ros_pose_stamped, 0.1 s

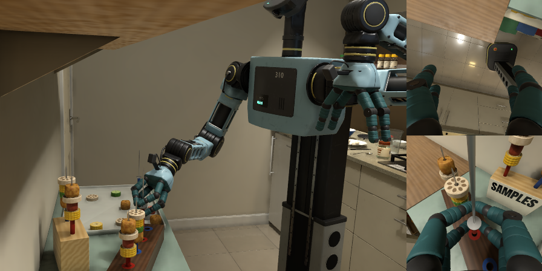R 538 -20 147, 71 41 -57, 50 -87 0, 0, tips 19 -6 129, 19 6 128, -19 11 130, -19 -11 131. L 272 435 427, 0 0 -100, 0 -100 0, 112, tips 19 66 131, 19 -66 131, -19 -66 131, -19 66 131. Base. Camera 937 972 548, -50 -85 -18, -86 50 4
right_pose: {position: {x: 0.5377, y: -0.0200, z: 0.1467}, orientation: {x: -0.857, y: -0.229, z: -0.446, w: 0.118}}
right_gripper: {position: 0.0000}
right_thumb: {thumb_x: 0.0186, thumb_y: -0.0055, thumb_z: 0.1287}
right_index: {index_x: 0.0186, index_y: 0.0059, index_z: 0.1282}
right_middle: {middle_x: -0.0186, middle_y: 0.0112, middle_z: 0.1302}
right_ring: {ring_x: -0.0186, ring_y: -0.0114, ring_z: 0.1305}
left_pose: {position: {x: 0.2720, y: 0.4347, z: 0.4271}, orientation: {x: 1.000, y: 0.000, z: -0.001, w: 0.002}}
left_gripper: {position: 0.1117}
left_thumb: {thumb_x: 0.0186, thumb_y: 0.0661, thumb_z: 0.1310}
left_index: {index_x: 0.0186, index_y: -0.0661, index_z: 0.1310}
left_middle: {middle_x: -0.0186, middle_y: -0.0661, middle_z: 0.1310}
left_ring: {ring_x: -0.0186, ring_y: 0.0661, ring_z: 0.1310}
base: {forward: 0.0000, left: 0.0000, turn_left: 0.000}

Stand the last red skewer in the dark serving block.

right_pose: {position: {x: 0.5375, y: -0.0196, z: 0.1433}, orientation: {x: -0.857, y: -0.229, z: -0.446, w: 0.118}}
right_thumb: {thumb_x: 0.0186, thumb_y: 0.0004, thumb_z: 0.1258}
right_index: {index_x: 0.0186, index_y: -0.0032, index_z: 0.1233}
right_middle: {middle_x: -0.0186, middle_y: -0.0045, middle_z: 0.1230}
right_ring: {ring_x: -0.0186, ring_y: 0.0055, ring_z: 0.1225}
left_pose: {position: {x: 0.2719, y: 0.4346, z: 0.4272}, orientation: {x: 1.000, y: 0.000, z: 0.000, w: 0.001}}
